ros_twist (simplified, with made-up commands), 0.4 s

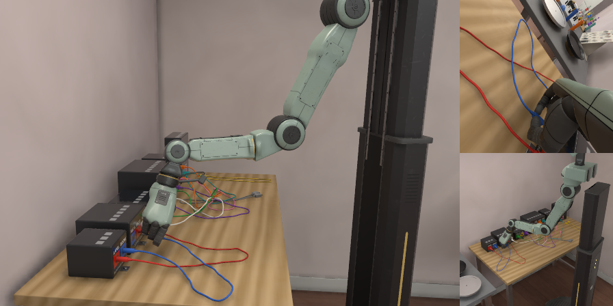R 652 72 40, 21 -35 -91, 25 92 -30, 0, tips 23 42 129, 25 67 131, 8 54 76, -14 51 68. Base. Camera 646 1164 525, -18 -96 -20, -98 18 1

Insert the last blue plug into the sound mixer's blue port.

twist: {linear: {x: 0.026, y: -0.006, z: -0.014}, angular: {x: 0.00, y: 0.01, z: 0.02}}
gripper: {position: 0.000}
thumb: {thumb_x: -0.003, thumb_y: -0.010, thumb_z: 0.005}
index: {index_x: -0.003, index_y: 0.010, index_z: 0.007}
middle: {middle_x: 0.000, middle_y: 0.000, middle_z: 0.000}
ring: {ring_x: 0.000, ring_y: 0.000, ring_z: 0.000}
cmd_vel: {linear: {x: 0.000, y: 0.000}, angular: {z: 0.000}}
